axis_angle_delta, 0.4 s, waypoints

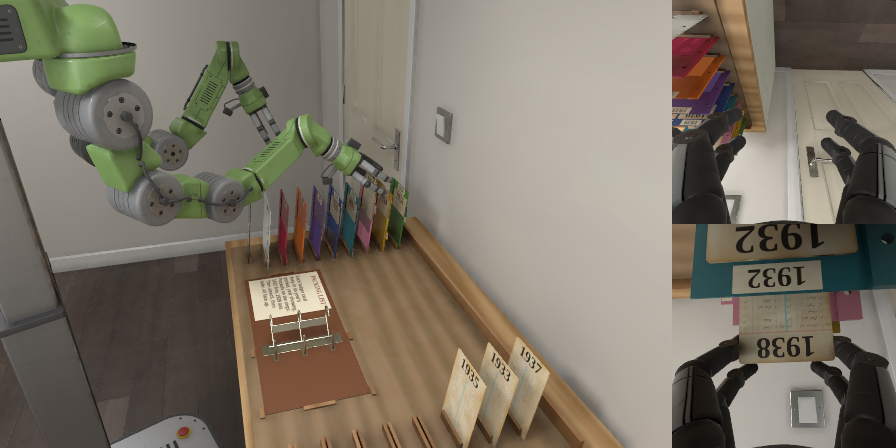R 743 -105 214, 75 -30 -58, 38 93 1, 74, tips 18 -47 147, 18 43 147, -18 40 147, -18 -41 147. L 590 220 288, 39 -15 -91, 35 94 0, 94, tips 18 55 147, 18 -55 147, -18 -55 147, -18 54 147. Base. Camera -48 -1060 719, 50 73 -46, 82 -57 -1

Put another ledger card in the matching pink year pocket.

right position: 0.0 0.0 -0.6; rotation: 0.62 -0.47 0.62 0.1; gripper: 7.6; thumb: 0.0 -0.2 0.0; index: 0.0 0.2 0.0; middle: 0.0 0.1 0.0; ring: 0.0 -0.2 0.0
left position: 0.0 0.0 0.0; rotation: 0.97 -0.23 -0.02 0.1; gripper: 9.4; thumb: 0.0 0.1 0.0; index: 0.0 0.0 0.0; middle: 0.0 0.0 0.0; ring: 0.0 0.0 0.0
base: 0.0 0.0 0.0
